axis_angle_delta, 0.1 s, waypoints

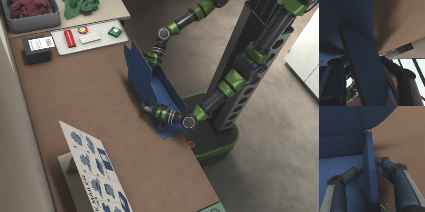R 492 -109 29, 72 0 -69, 2 -100 2, 20, tips 0 -26 145, 12 11 147, -12 11 144. L 514 96 34, 17 -85 -50, 91 -5 41, 33, tips 0 26 146, 12 -25 146, -12 -25 147. Base. Camera 968 818 1223, -34 -48 -81, -90 41 14

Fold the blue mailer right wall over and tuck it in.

right position: 0.1 -0.3 0.2; rotation: 1.00 0.02 0.09 10.1; gripper: 0.0; thumb: 0.0 2.1 -0.8; index: 0.0 -2.5 -1.3; middle: 0.0 -1.0 -0.4
left position: -0.3 -0.1 -1.0; rotation: 0.68 -0.47 -0.57 1.2; gripper: 3.7; thumb: 0.0 -0.5 -0.1; index: 0.0 -1.9 0.2; middle: 0.0 0.0 0.0
base: 0.0 0.0 0.0
